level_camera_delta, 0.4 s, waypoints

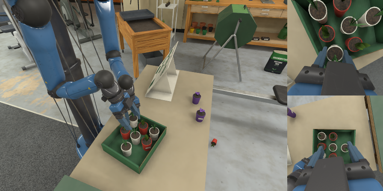R -65 553 476, 43 89 -16, -36 1 -93, 78. L -76 687 603, 12 96 -24, -89 0 -45, 52. Base. Camera 1573, -2 65 76, 100 3 0

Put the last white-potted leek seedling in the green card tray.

R500500500 L500525501500500500514 B500500500
